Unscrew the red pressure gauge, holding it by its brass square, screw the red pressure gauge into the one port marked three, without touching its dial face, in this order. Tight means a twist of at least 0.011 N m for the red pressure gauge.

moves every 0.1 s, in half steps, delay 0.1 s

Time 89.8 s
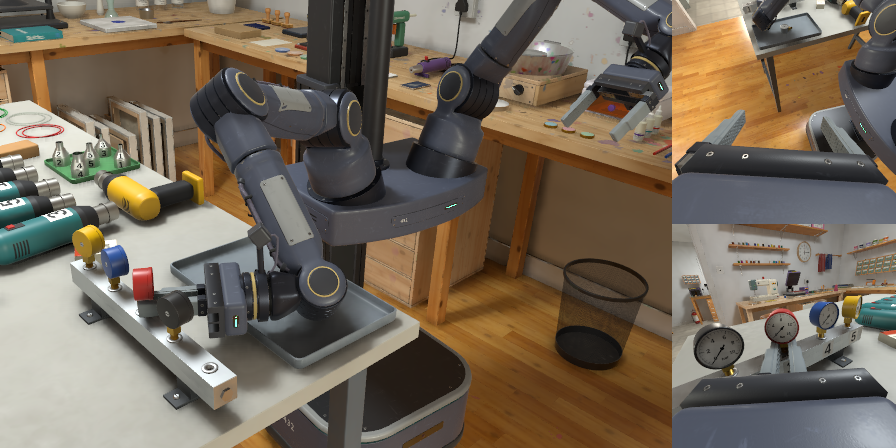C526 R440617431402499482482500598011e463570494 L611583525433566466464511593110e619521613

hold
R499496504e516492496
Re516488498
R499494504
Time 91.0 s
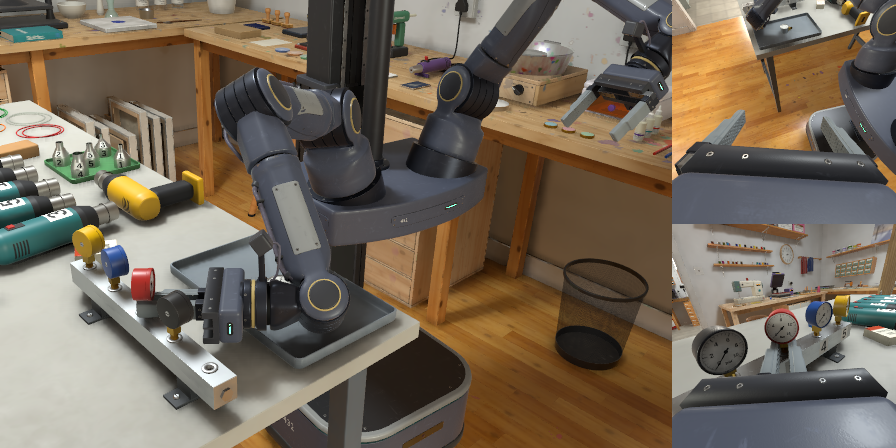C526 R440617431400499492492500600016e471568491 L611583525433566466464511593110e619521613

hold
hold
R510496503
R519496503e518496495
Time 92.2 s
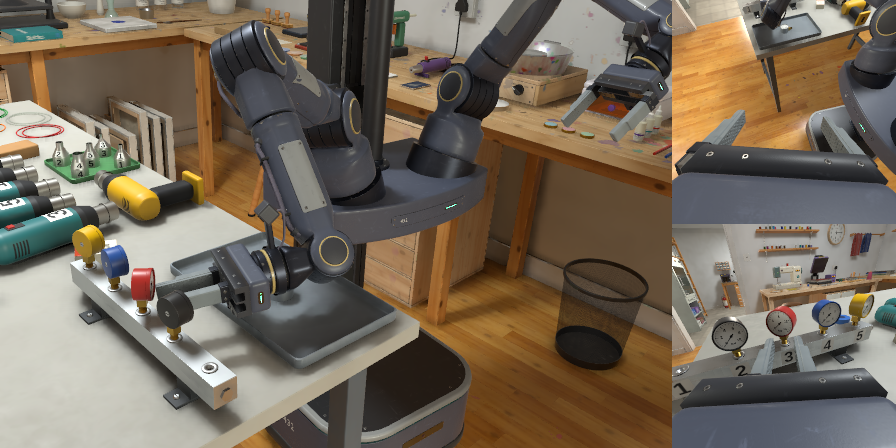C526 R446617434412509454453500588020e468553499 L611583525433566467464511593110e619521613

R494496515510434486500
R494494517512434488500
R494496513515434490500
R491498509515436492500e473458581
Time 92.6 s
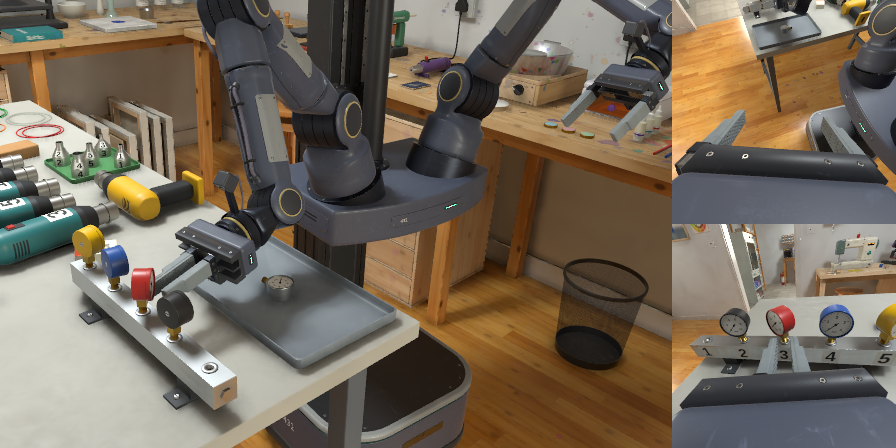C526 R445616437446522419417501556017e461537517 L611583525433566467464511593110e619521613

R489500508513450494500e469478563
R488500504512462496500e470492547
R492498499508470499500e471500537
R494500499508470499500e456512543
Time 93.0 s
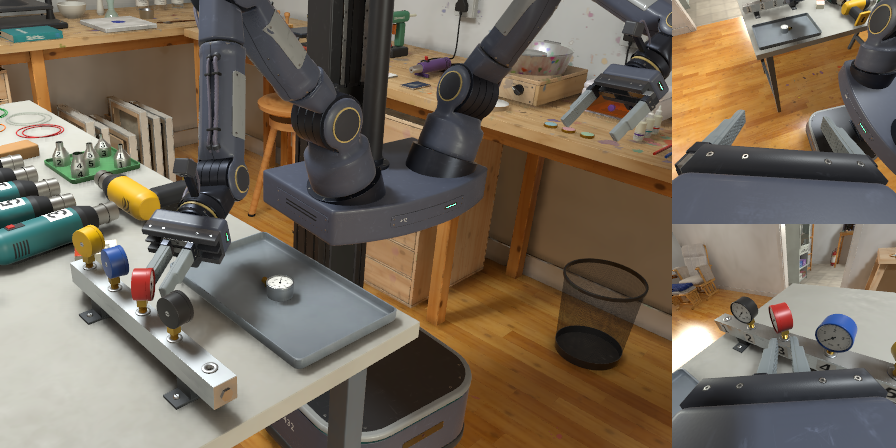C526 R443617438477532408403500524017e455531531 L611583525433566467464511593110e619521613

R494500499508470497500
R492500501506470499500
R492494503504478499500e426544563
R494492503e463526536
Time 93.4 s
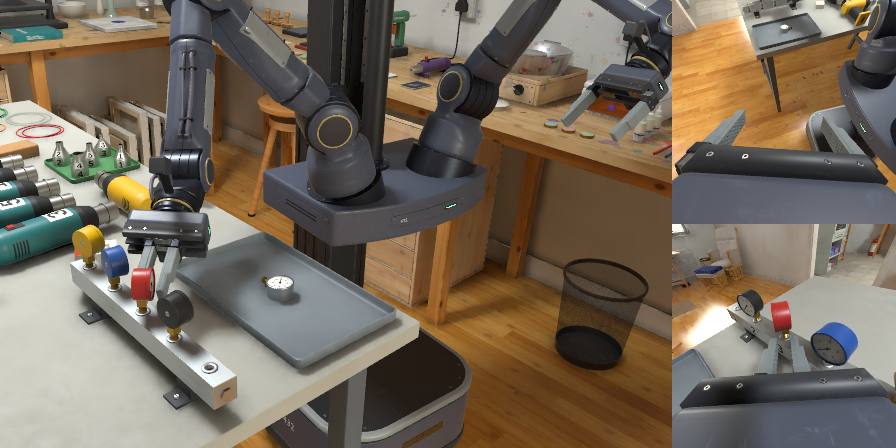C526 R442618438497537407400500503017e443536543 L610583525433566467464511593110e619521613

Re489508510
hold
R500498502498500500500
R500500498
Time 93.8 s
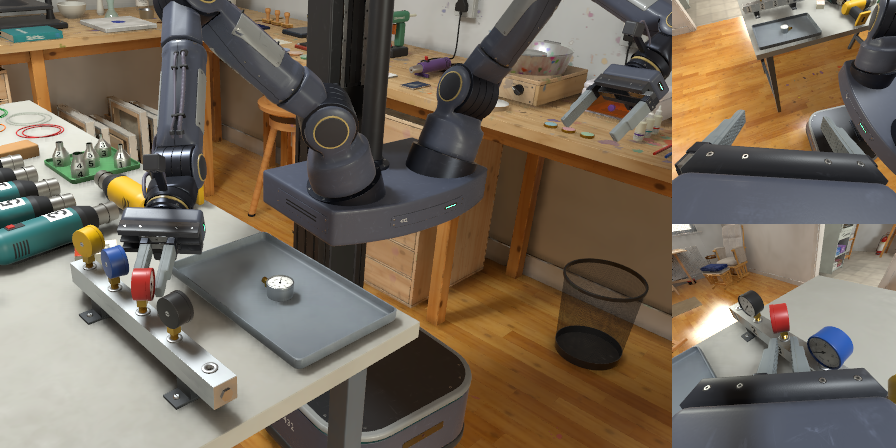C526 R441617437499537407400501501017e438539547 L611583525433566467464511593110e619521613

R500500488
R501502482e490516489
R502502484e487518494
R501502490e489514496
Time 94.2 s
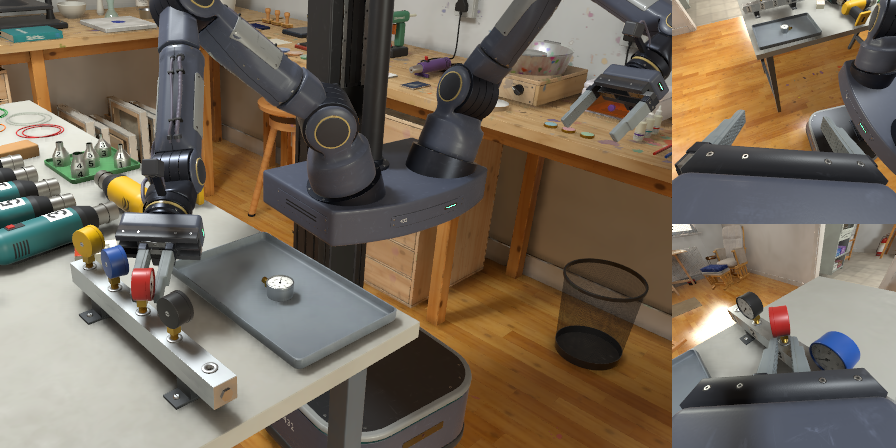C526 R441618434499537407400501501017e437541546 L611583525433566467464511593110e619521613

R499500494500500500492e492510497
Re494506501
R500498500
hold
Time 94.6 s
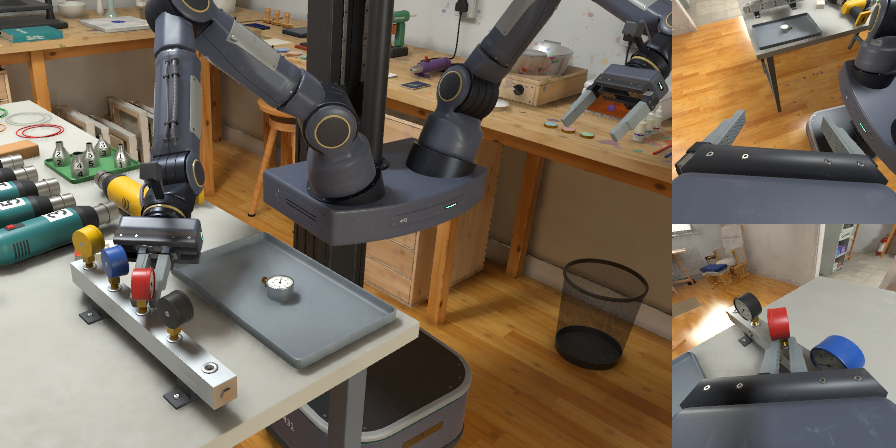C526 R441618433499537407400500501012e435544545 L611583525433566466464511593110e619521613

hold
R502498502500504500500
R502498502500514500500e521484481
R504498501500524500500
R504498499500530500500
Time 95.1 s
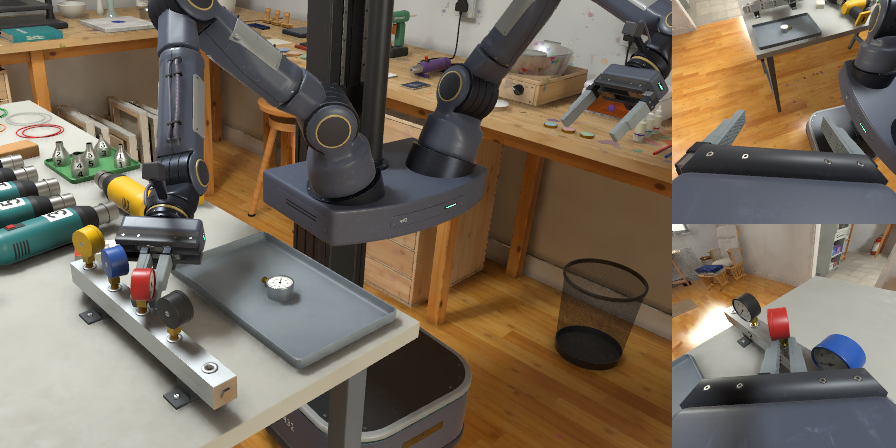C526 R441618433495537407400500506012e437542543 L611583525433566466464511593110e619521613

R504498499500534500500
R504498499498536500500
R504496499498536500500
R502496500500536500500
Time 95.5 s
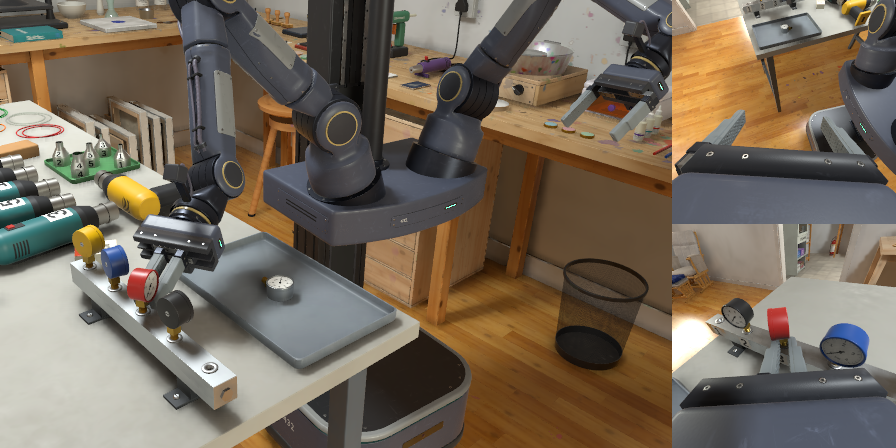C526 R442618433470537412405500532012e448536533 L611583525433566466464511593110e619521613

R502496500500536500500
R502496500500536498500
R502498500498536498500
R502498500498536500500
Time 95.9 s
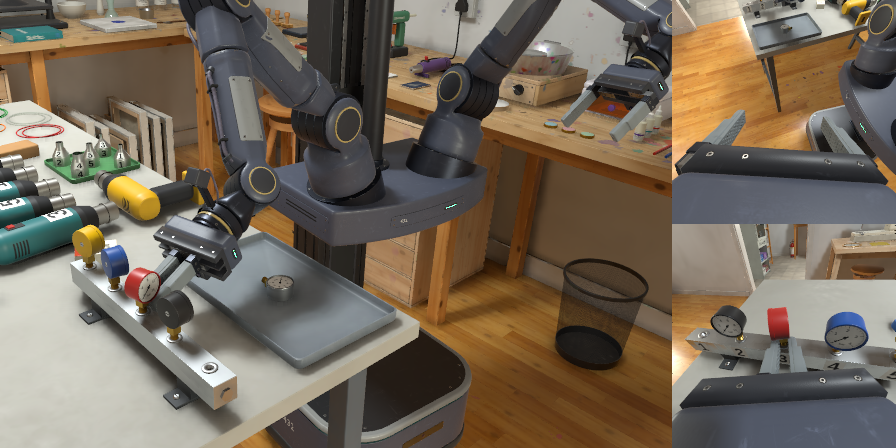C526 R442618433447537424418500557012e453537525 L611583525433566466464511593110e619521613

R502498500500536500500
R502498500500536500500
R500498498498536500500
R500498498498538500500
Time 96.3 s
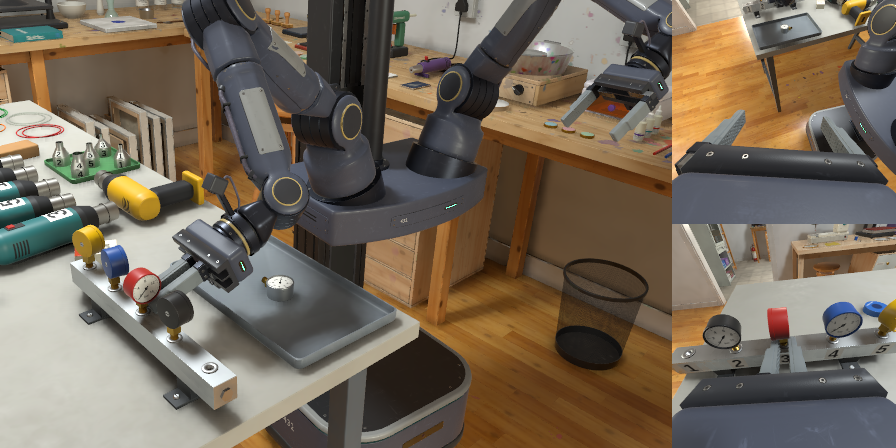C526 R442618432428537441437500577012e456542516 L611583525433566466464511593110e619521613

R500498498500538500500
R500498500500536500500
R500498500498536500500
R500498500498536500500
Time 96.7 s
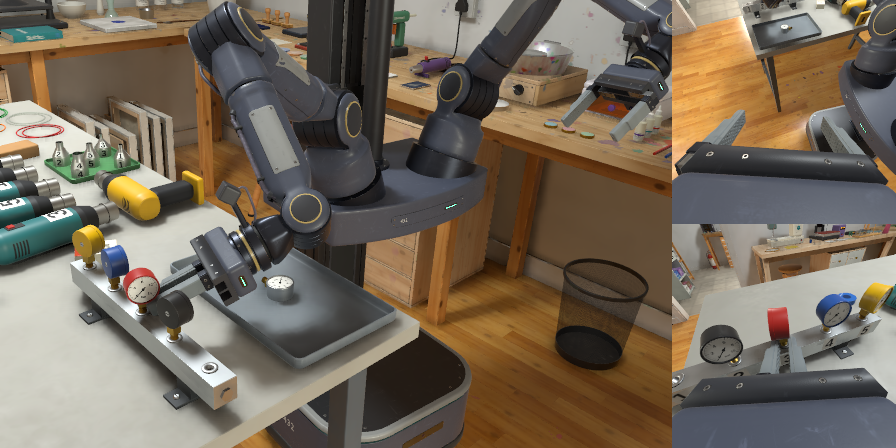C526 R442618432414537464461499592012e460549507 L611583525433566466464511593110e619521613

R500498500500536500500
R500498500500536500500
R500498500498530500500
R500498500498524500505
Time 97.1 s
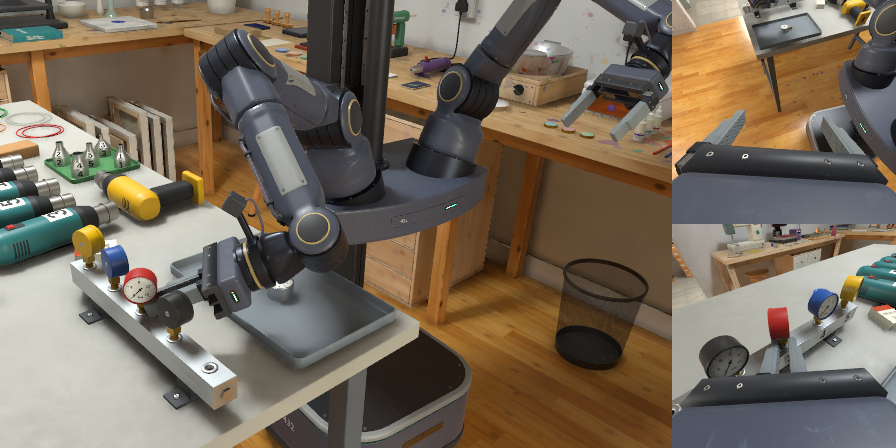C526 R443618432408537490489499599012e465558498 L611583525433566466464511593110e619521613

R500498500498516500500
hold
hold
R498498502
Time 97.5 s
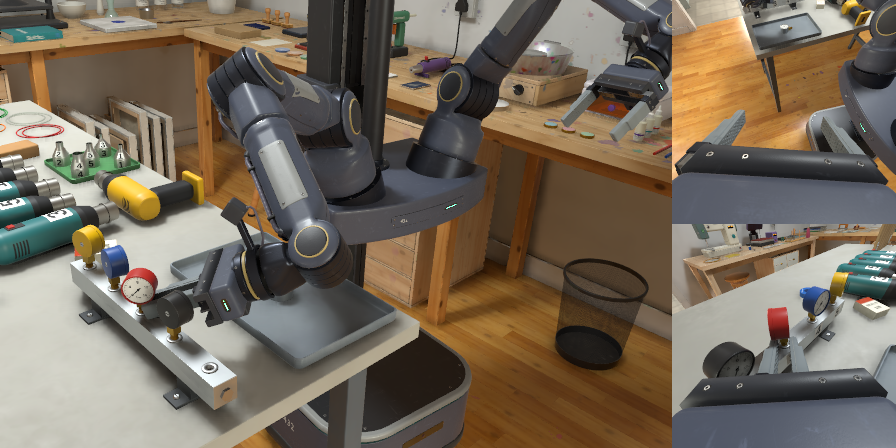C526 R443618431407537502502500600017e468562495 L611583525433566466464511593110e619521613

R503498504
R508496503
R517494504500498500500
R523490503500496500500
